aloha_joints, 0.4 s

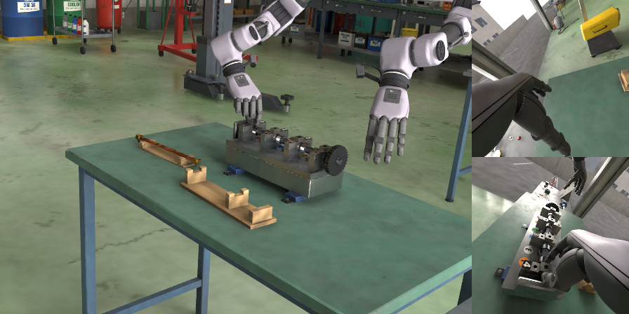R joints -4 45 94 76 -69 -47, 401 -420 142, -12 9 -99, 69 72 -2, 7, tips 15 31 124, 22 61 126, 5 45 62, -12 43 56, -28 41 51. L joints 59 -18 21 157 46 -156, 706 -47 209, 0 0 -100, -100 0 0, 96, tips 15 12 123, 26 -105 124, 5 -106 125, -16 -106 122, -40 -102 103. Torso joints 620. Base. Camera 1997 36 609, -90 -28 -33, -32 95 6
[1.024, -0.312, 0.360, 2.732, 0.799, -2.729, 1.00, 0.015, 0.012, 0.123, 0.026, -0.105, 0.124, 0.005, -0.106, 0.125, -0.016, -0.106, 0.122, -0.040, -0.102, 0.103, -0.071, 0.778, 1.637, 1.334, -1.202, -0.821, 0.07, 0.015, 0.031, 0.124, 0.022, 0.061, 0.126, 0.005, 0.045, 0.062, -0.012, 0.043, 0.056, -0.028, 0.041, 0.051, 0.620, 0.000, 0.000, 0.000]

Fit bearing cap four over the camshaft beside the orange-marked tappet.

[1.025, -0.313, 0.359, 2.731, 0.799, -2.728, 1.00, 0.015, 0.012, 0.123, 0.026, -0.105, 0.124, 0.005, -0.106, 0.125, -0.016, -0.106, 0.122, -0.040, -0.102, 0.103, -0.071, 0.780, 1.637, 1.335, -1.202, -0.820, 0.15, 0.015, 0.024, 0.124, 0.022, 0.066, 0.125, 0.005, 0.045, 0.064, -0.012, 0.042, 0.058, -0.028, 0.040, 0.052, 0.620, 0.000, 0.000, 0.000]
